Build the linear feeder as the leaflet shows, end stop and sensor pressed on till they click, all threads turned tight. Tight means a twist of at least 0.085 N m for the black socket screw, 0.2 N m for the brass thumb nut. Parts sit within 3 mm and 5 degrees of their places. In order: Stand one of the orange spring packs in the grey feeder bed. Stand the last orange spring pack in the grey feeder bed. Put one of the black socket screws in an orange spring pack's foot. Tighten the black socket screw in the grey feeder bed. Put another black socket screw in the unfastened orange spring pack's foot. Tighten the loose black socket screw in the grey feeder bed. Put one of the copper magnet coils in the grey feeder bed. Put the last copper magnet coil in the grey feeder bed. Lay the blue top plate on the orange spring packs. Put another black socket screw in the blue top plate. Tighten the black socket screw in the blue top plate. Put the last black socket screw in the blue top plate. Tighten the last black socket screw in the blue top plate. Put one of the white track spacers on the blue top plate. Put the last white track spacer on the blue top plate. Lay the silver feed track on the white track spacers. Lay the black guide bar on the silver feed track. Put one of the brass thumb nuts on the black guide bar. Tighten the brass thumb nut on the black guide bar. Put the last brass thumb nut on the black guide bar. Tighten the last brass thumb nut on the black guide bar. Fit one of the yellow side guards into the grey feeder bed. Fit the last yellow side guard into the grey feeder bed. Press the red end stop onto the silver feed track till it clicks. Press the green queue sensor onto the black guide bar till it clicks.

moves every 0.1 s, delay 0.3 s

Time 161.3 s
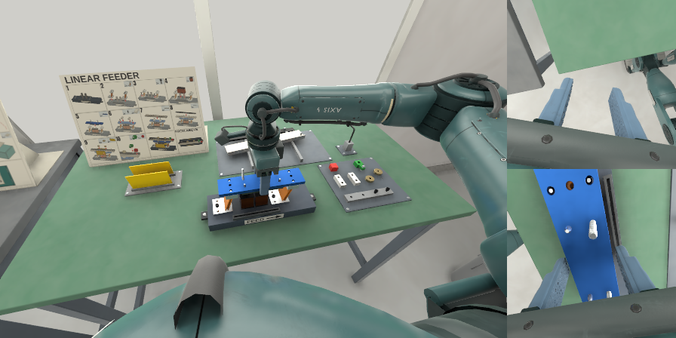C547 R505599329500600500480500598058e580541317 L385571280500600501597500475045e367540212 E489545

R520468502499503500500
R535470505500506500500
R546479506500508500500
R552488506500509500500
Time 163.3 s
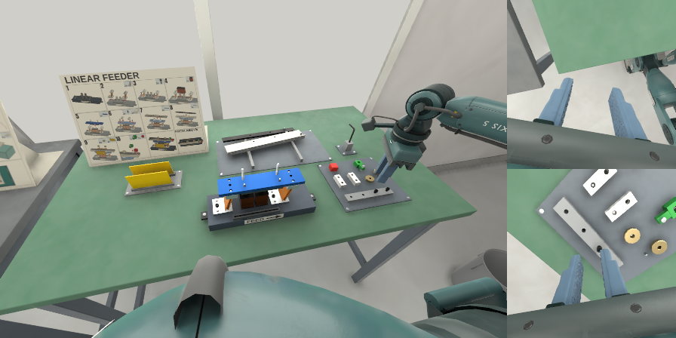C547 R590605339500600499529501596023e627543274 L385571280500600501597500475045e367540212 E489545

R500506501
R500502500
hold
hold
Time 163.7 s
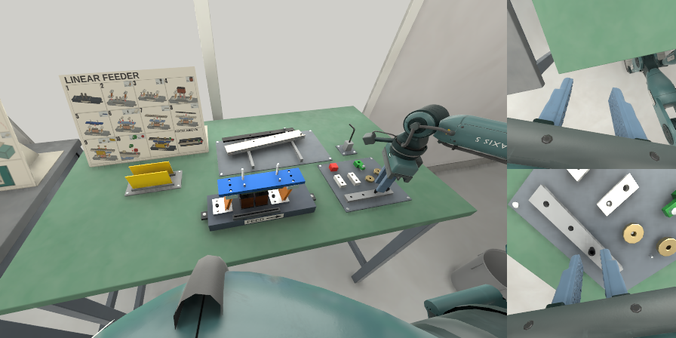C547 R594615340500600500531500595023e627544274 L385571280500600501597500475045e367540211 E489545

R500504500
R500508500
R500509500
R500507500
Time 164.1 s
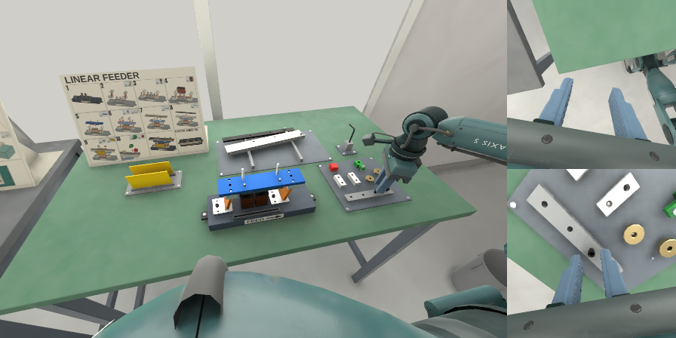C547 R594615340500600500531500595023e627544274 L385571280500600501597500475045e367539212 E489545

R500504499
hold
hold
R500500500500501500477
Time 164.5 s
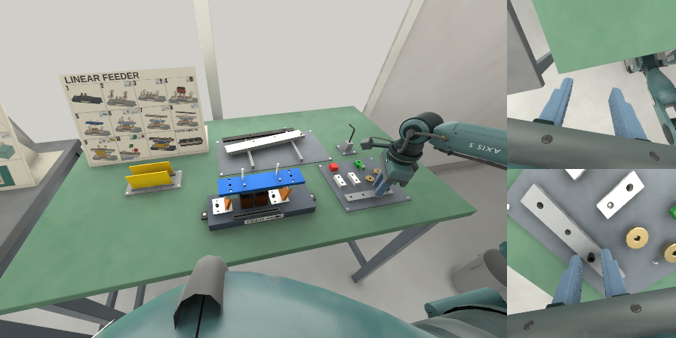C547 R594619340500600500531500595023e627545275 L385571280500600501597500475045e367539212 E489545

hold
hold
hold
hold
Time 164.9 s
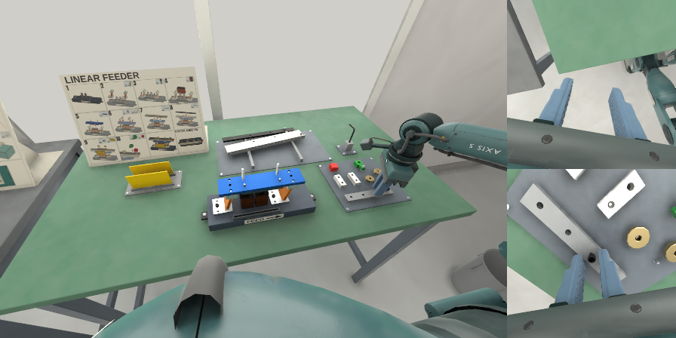C547 R594619340500600500532500595014e627545274 L385571280500600501597500475045e367539212 E489545

hold
R500494500
R500488500500499500500
R498481500500498500500
R495476500500496500500
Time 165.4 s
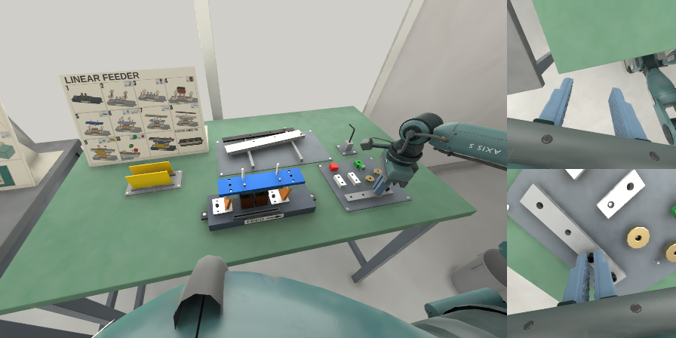C547 R594619340500600500532500595008e627545274 L385571280500600501597500475045e367539212 E489545

R487472499500489500500
R478472498500481500500
R472474499499476500500e495494512
R469478498499473500500e494494515
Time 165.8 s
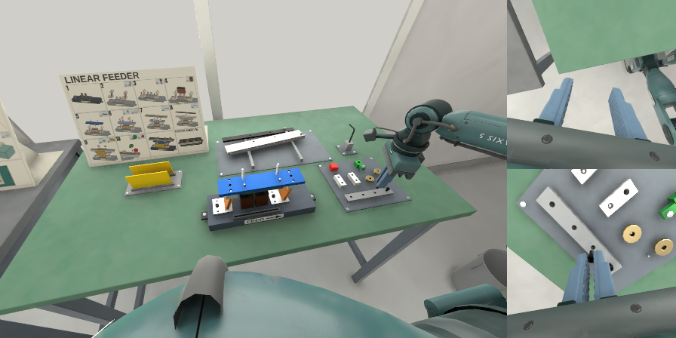C547 R592610340500600500526500596008e627544273 L385571280500600501597500475045e367539212 E489545

R467481498500472500500e493496515
R467484498500471500500e491496516 Le500502500
R466485498500471500500
R466487497500471500500
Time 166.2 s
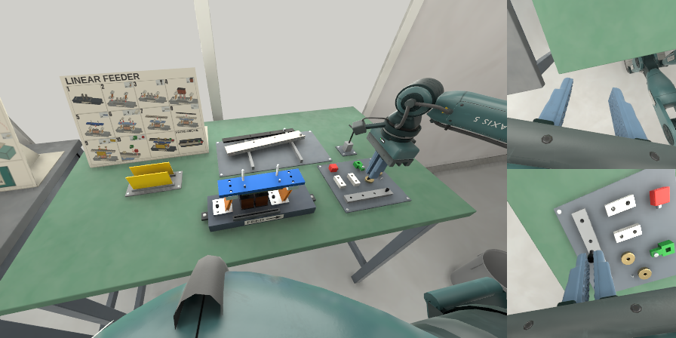C547 R579599339500600500489500599008e625542278 L385571280500600501597500475045e367540211 E489545

R466488498499471501500
R466489498499471501500
R466491498500471500500
R466492497500470500500
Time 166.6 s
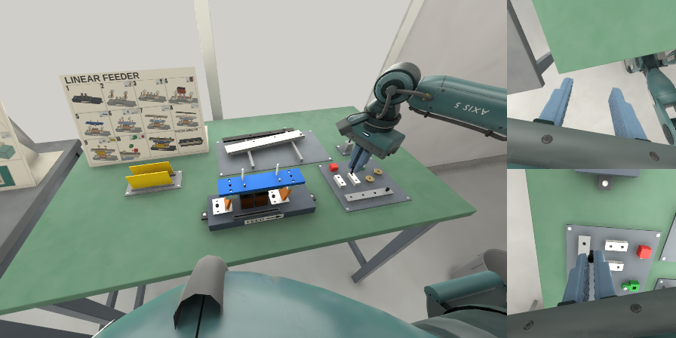C547 R564593337501600500446500584008e621540285 L385571280500600501597500475045e367540211 E489545

R466493497500470501500e481495520
R466494498500471501500e479492520
R465495498500471500500
R466496498500471500500
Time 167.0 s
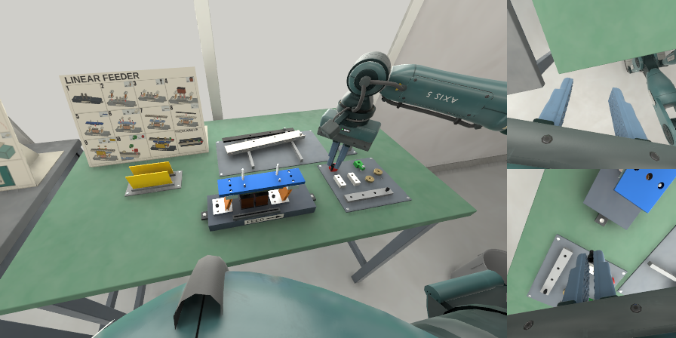C547 R549589336501600500415500552008e614539295 L385571280500600501597500475045e367540211 E489545

R469498498500473501500
R472500498500476501500
R477502498500480500500
R483504499500485500500
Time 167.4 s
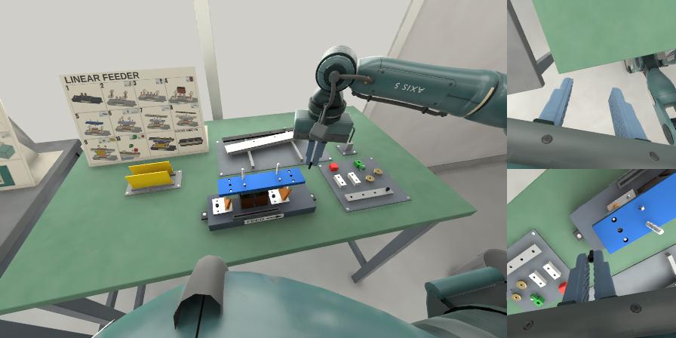C547 R534586335501600500401501510008e604536304 L385571280500600501597500475045e367539212 E489545

R490506499500491500500
R495506499500495500500
R498503500
hold
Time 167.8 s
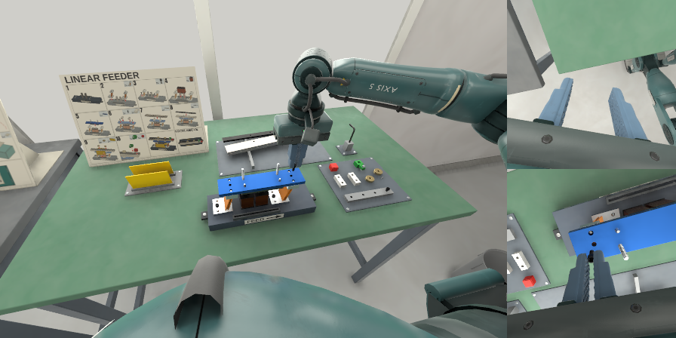C547 R525588334500600500402500482008e597537309 L385571280500600501597500475045e367539212 E489545

R500500500
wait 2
R501501500
R501502499
R501503498
R501504498
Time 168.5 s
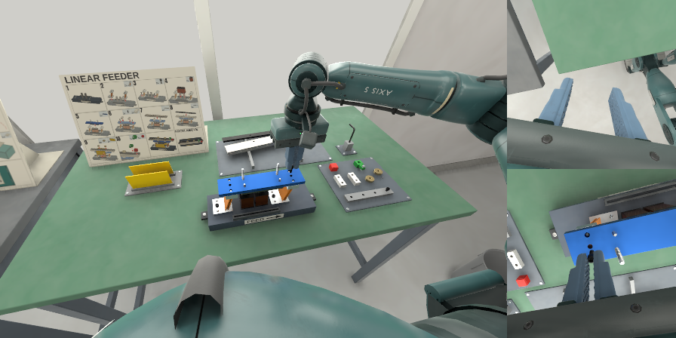C547 R524589334500600500402500480008e595538310 L385571280500600501597500475045e367539212 E489545

R501504499
R500503499
R500503500
R500503500
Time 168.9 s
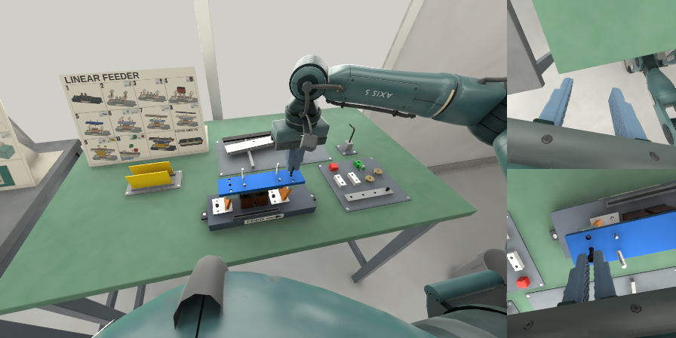C547 R525590334500600500402500480008e596538309 L385571280500600501597500475045e367540212 E489545

R500504500
R500504500
R500504500
R500504500
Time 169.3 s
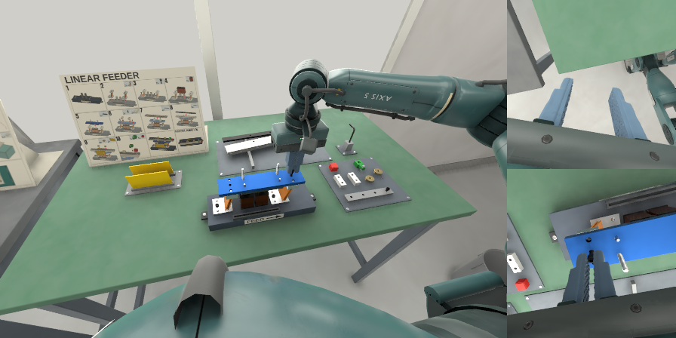C547 R525591333500600500402500480008e596539309 L385571280500600501597500475045e367540212 E489545

R500503500
R500503500
hold
R500502500
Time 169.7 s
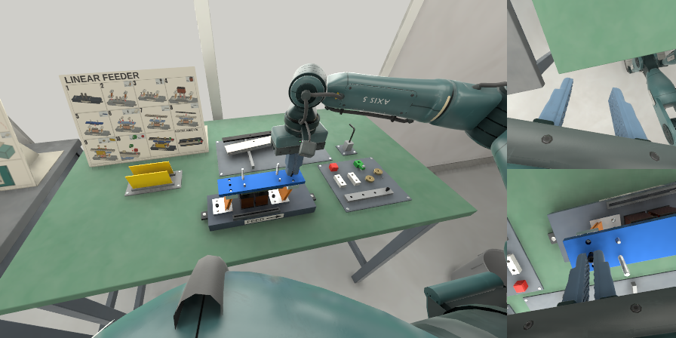C547 R525593334500600500402500480008e596540309 L385571280500600501597500475045e367540212 E489545

hold
hold
R500502500500523500500
R500502500500545500500
R500502500500553500500e502498499
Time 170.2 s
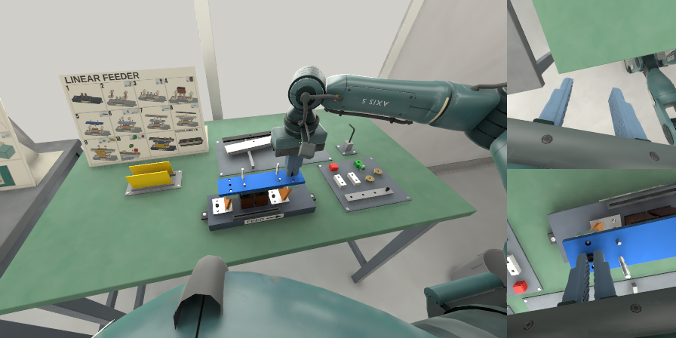C547 R525594334500600500402500480008e596540309 L385571280500600501597500475045e367539212 E489545

R500502500500555500500
R499502500500555500500
R499502500501555500500
R499502500501554500500
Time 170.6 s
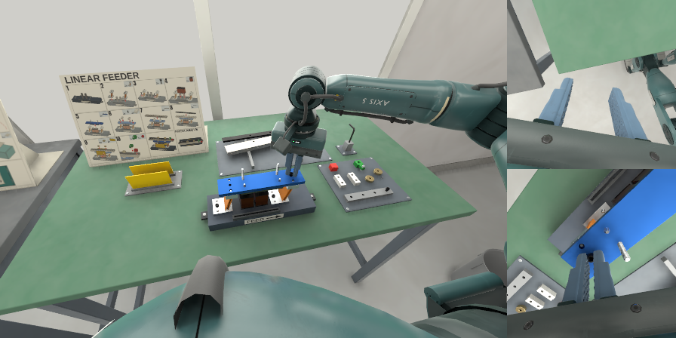C547 R525594334500600500409500542008e596540309 L385571280500600501597500475045e367540212 E489545

R499502501500554500500e500499500
R499502501500554500500
R499502501501555500500
R498502501501555500500
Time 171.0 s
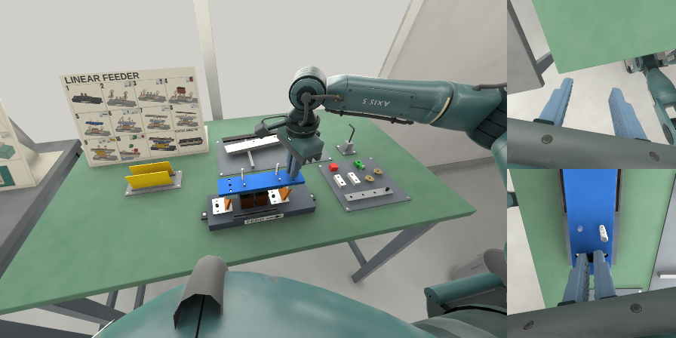C547 R525594333500600500469500595008e596540309 L385571280500600501597500475045e367540212 E489545

R498502502501555500500e500498500
R499502502501554500500
R499502502501554500500
R499502503501555500500
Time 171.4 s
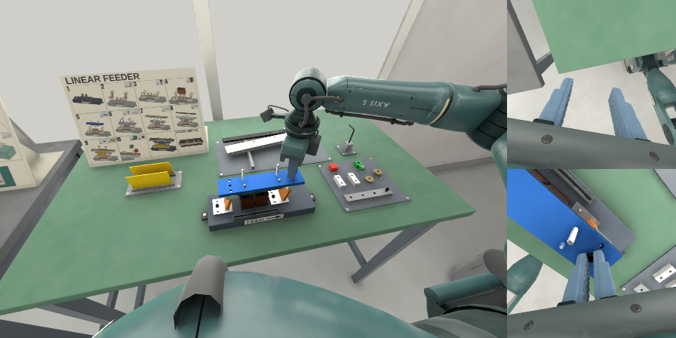C547 R525595333500600500549500587008e596540309 L385571280500600501597500475045e366540212 E489545

R499502503501555499500
R499502503501555499500e498498501
R500501503501555500500
R500501503501555500500
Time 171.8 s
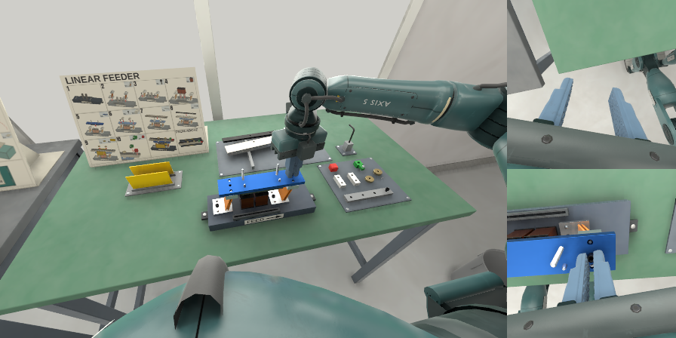C547 R525594333500600500597500524008e597539309 L385571280500600501597500475045e367540212 E489545

R500501503501555499500
R500501503501555499500e500496500
R501501503501555499500
R501501502500555499500
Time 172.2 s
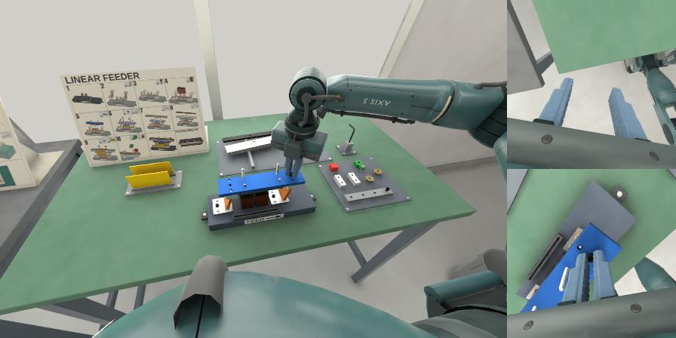C547 R525594333500600499584500445008e597539309 L385571280500600501597500475045e367540212 E489545

R501501502500550499500
R501501502501531500500
R501501502501512500510
R501501502500503499507
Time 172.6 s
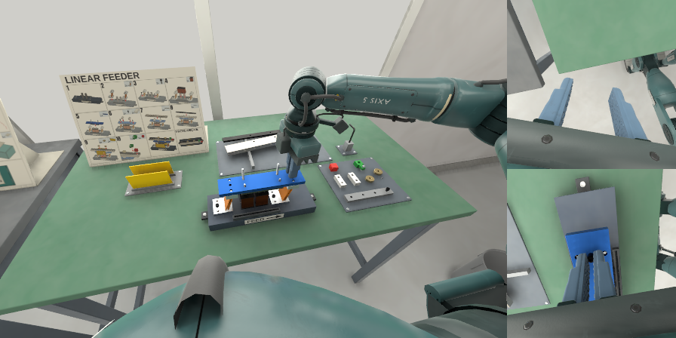C547 R524594333500600499518499402008e596538309 L385571280500600501597500475045e367540212 E489545

hold
R500500500
R500500499500496500500
R500500500500478501500
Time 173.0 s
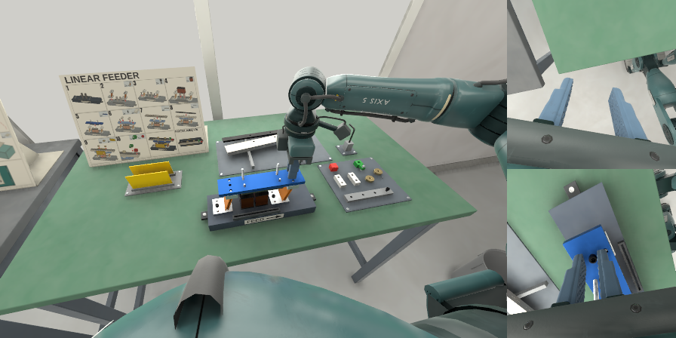C547 R525594334500600500499500400015e596538309 L385571280500600501597500475045e367539211 E489545

R500500500500458501500
R500500500500449500500e500498500
R500500500500447500500
R500500500500447500500
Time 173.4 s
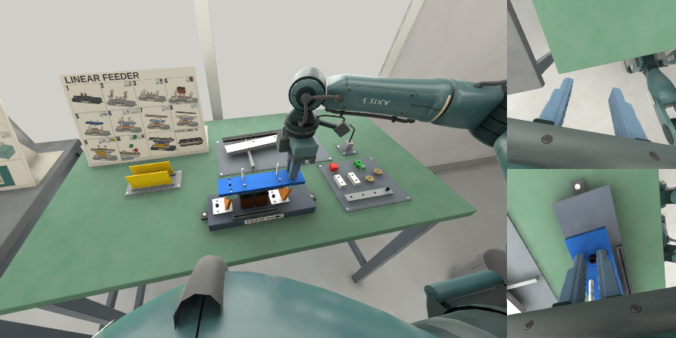C547 R525594333500600500522500402015e596538309 L385571280500600501597500475045e367539212 E489545

R500500500500447500500
R500500500500447501500
R500500500500447501500e502499499
R501500500500447500500
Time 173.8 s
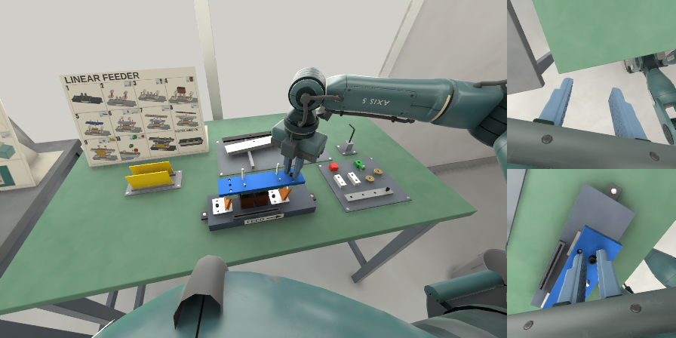C547 R525594333500600500585500448015e596538309 L385571280500600501597500475045e367539212 E489545

R500500500500447500500
R500501500499447500500
R500500500499447500500
R500500500500447501500
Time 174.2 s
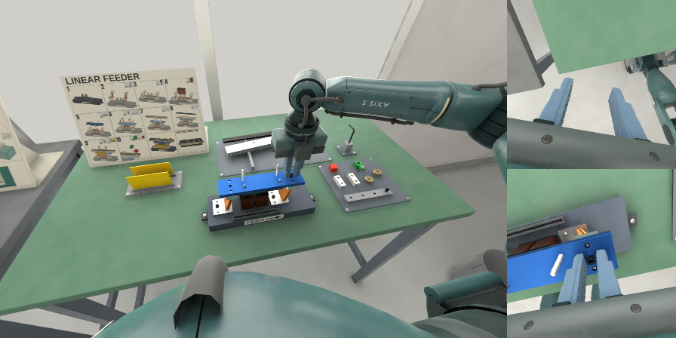C547 R525595333500600500597500526015e596539309 L385571280500600501597500475045e367540211 E489545

R500500500500447501500e501497499
R500500500500447500500
R499499500500447500500
R500500500500447501500
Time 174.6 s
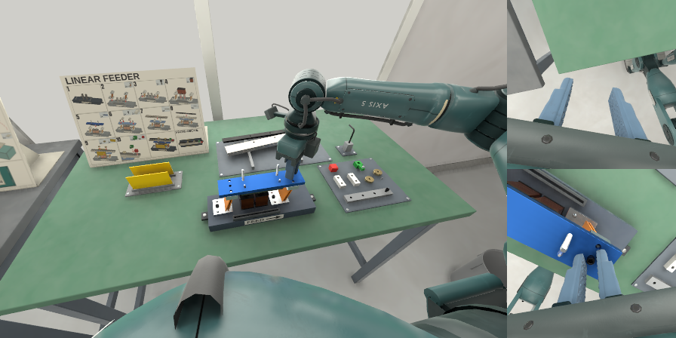C547 R525595333500600500548500588015e596540309 L385571280500600501597500475045e367540211 E489545

R501500500499447501500
R500500500500447500500
R499500500500447500500e498498501
R500500500500447500500
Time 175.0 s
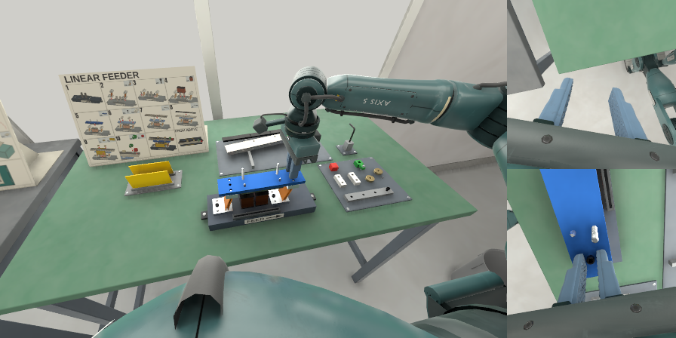C547 R525594333500600500470500595015e596539309 L385570280500600501597500475045e367539212 E489545

R500500500500447501500
R500500500499447500500
R500500500500447500500
R500500500500447500500e500499500
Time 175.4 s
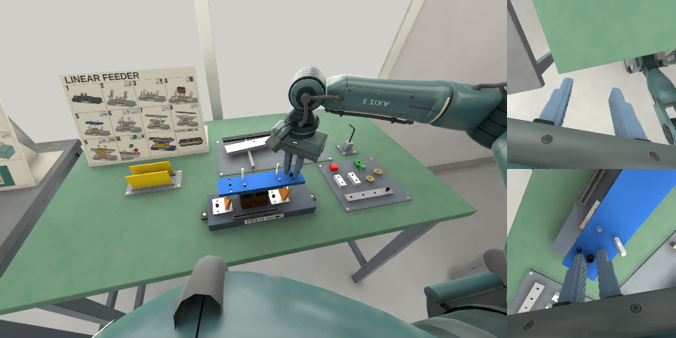C547 R525594333500600500410500544015e596539309 L385571280500600501597500475045e367539212 E489545

R500500500500447500500
R500500500500447500500
R500501500499449500500
R500501500499462500500
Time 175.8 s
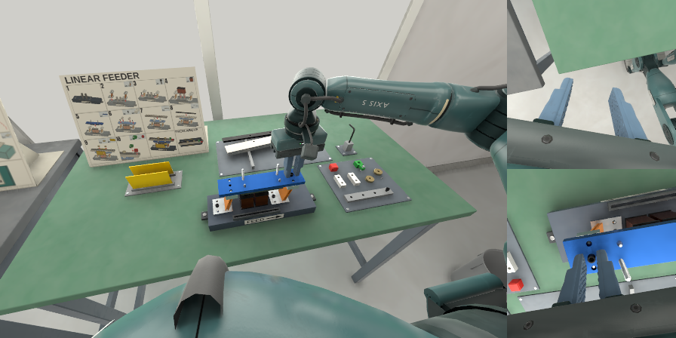C547 R525595333500600500406500465015e596541309 L385571280500600501597500475045e367540211 E489545

R500502499500476500500
R500502499500489500500
R500501500500497500500
hold
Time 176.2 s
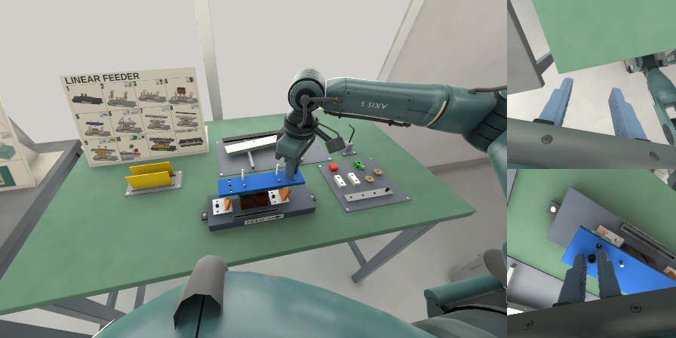C547 R525595333500600500447500415015e596541309 L385571280500600501597500475045e367540211 E489545

R500500500500500500485
hold
hold
hold
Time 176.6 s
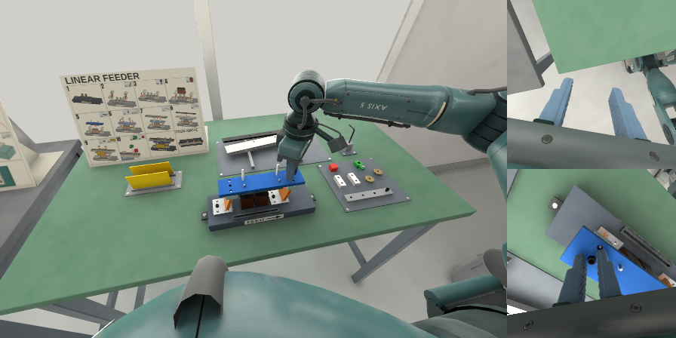C547 R525596333500600500452500412015e596542309 L385571280500600501597500475045e367540211 E489545

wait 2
R500500500500523500500e501496499
R500500500500546500500
R500500500500554500500
R500500500500554500500
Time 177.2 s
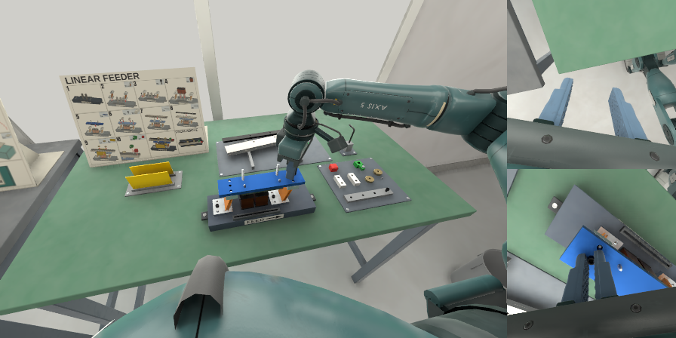C547 R525596333500600500452500412009e596542309 L385571280500600501597500475045e367540211 E489545

R500500500501554500500
R500500500500554499500
R500500500500554499500e500496500
R500500500500554500500
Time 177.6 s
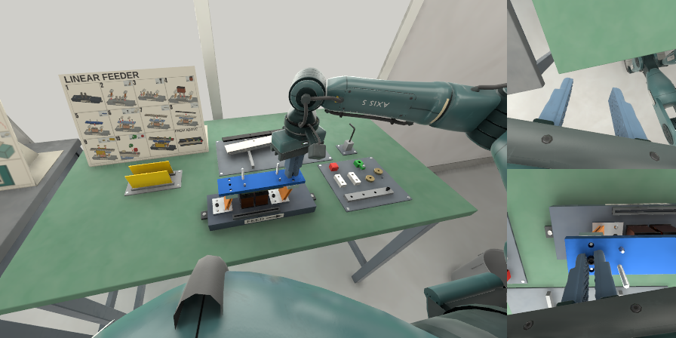C547 R525595333500600500405500469009e596540309 L385570280500600501597500475045e367539212 E489545

R500500500501554500500
R500500500500555499500
R500500500500555499500
R500500500500554499500
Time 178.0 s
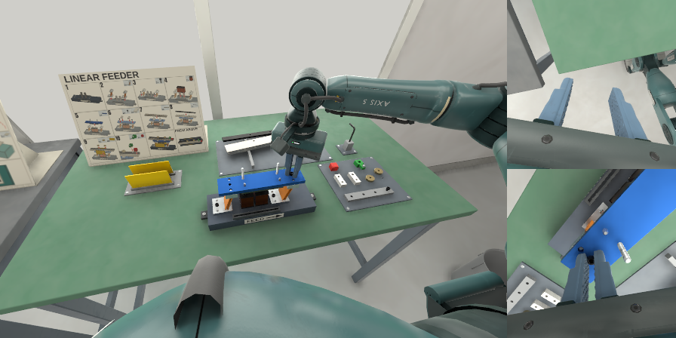C547 R525595333500600500413500549009e597539309 L385570280500600501597500475045e367539212 E489545

R499500500500554500500
R499500500500554500500e500497500
R499500500501554499500
R499500501500554499500
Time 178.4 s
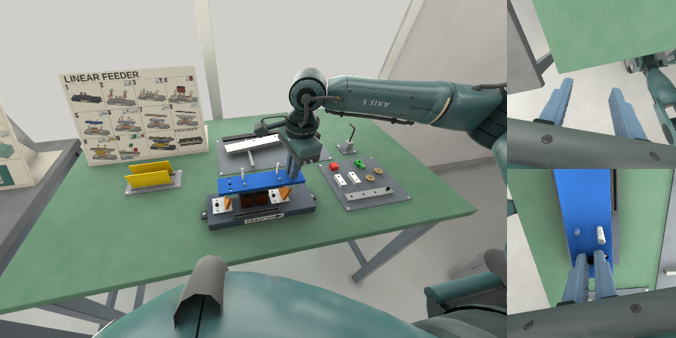C547 R525595333500600500477500597009e596540309 L385570280500600501597500475045e367539212 E489545

R500500501500554500500
R500500501501554500500
R500500501501555500500e499496500
R500499501500555500500
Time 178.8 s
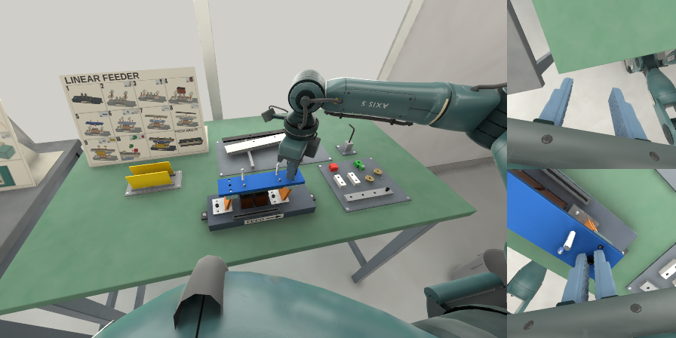C547 R525595333500600500556500583009e596540309 L385571280500600501597500475045e367540212 E489545

R500499501500554499500
R500499501501554499500
R500499501501554499500
R500499501500554499500
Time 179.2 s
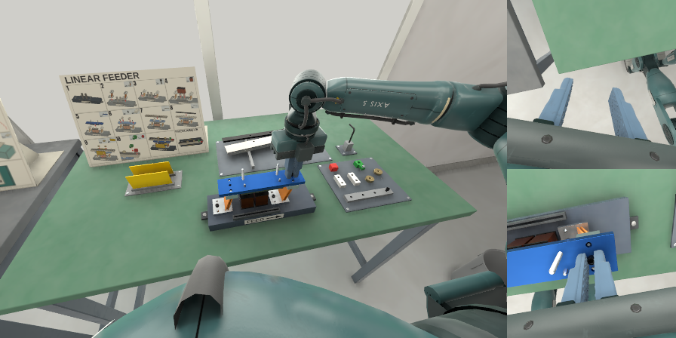C547 R525595333499600500599501514009e597539309 L385571280500600501597500475045e367540212 E489545

R500499501500555499500
R500499501501555499500e500496500
R500499501501554499500
R500499501500551500500
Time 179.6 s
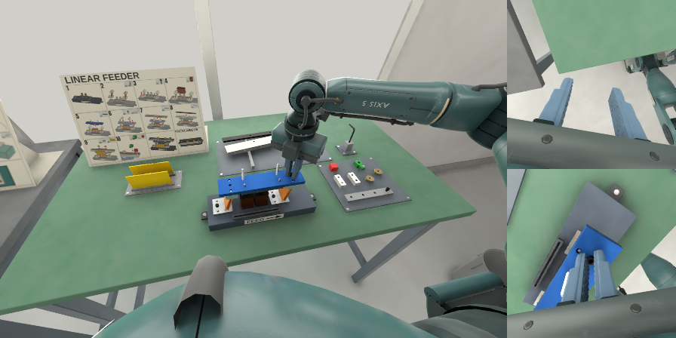C547 R525595333500600500578500437009e596540309 L385571280500600501597500475045e367540212 E489545

R500499501500531500500
R500499501500511500510
R500499501500502500506
hold
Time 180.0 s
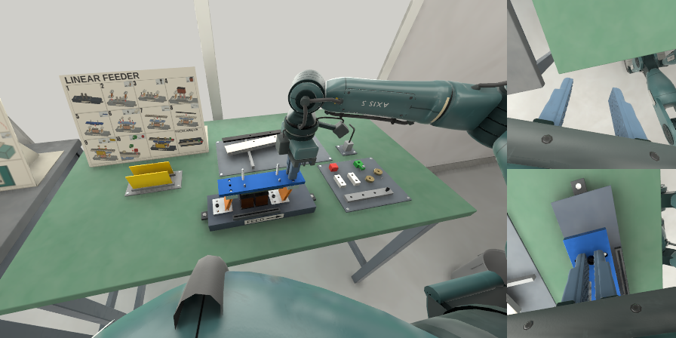C547 R525595333500600500508500400009e596539309 L385571280500600501597500475045e367540211 E489545

hold
R501500499500496500500
R500500499500477500500
R500500500500457500500
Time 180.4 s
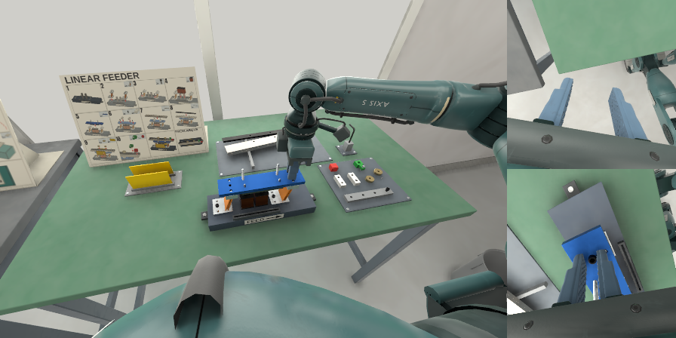C547 R525595333500600500498500400015e596539309 L385571280500600501597500475045e367540211 E489545

R500501500500449500500e500499500
R500501500500447500500
R500500500500447500500
R500500500500447500500
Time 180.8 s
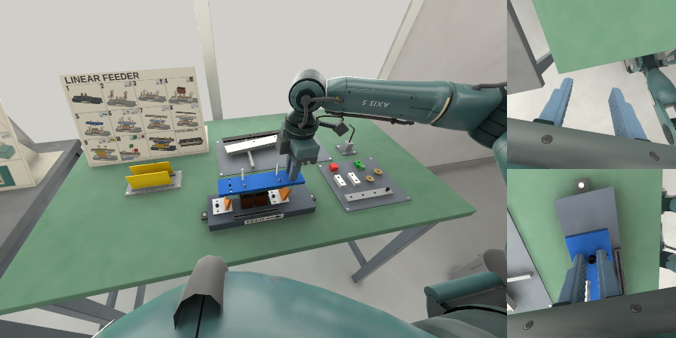C547 R525595333500600500532500405015e596539309 L385571280500600501597500475045e367540211 E489545

R500500500500447500500
R500500500499447501500e499497500
R500500500499447501500
R500499500500447500500
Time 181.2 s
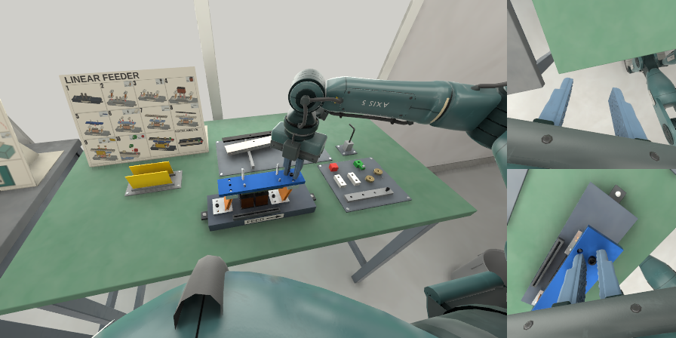C547 R525595333500600500590500457015e596539309 L385571280500600501597500475045e367540211 E489545

R500500500500447500500
R500500500500447501500
R500500500500447501500
R501500500500447500500e500498500
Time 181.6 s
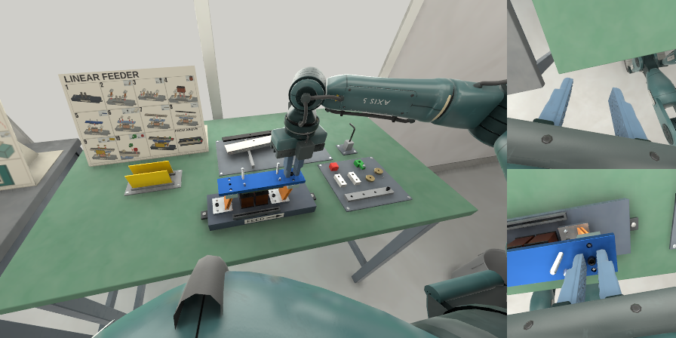C547 R525594333500600500593500536015e596538309 L385570280500600501597500475045e367539212 E489545

R500500500500447500500
R500500500500448501500
R500501499499447500500
R500500500500447500500
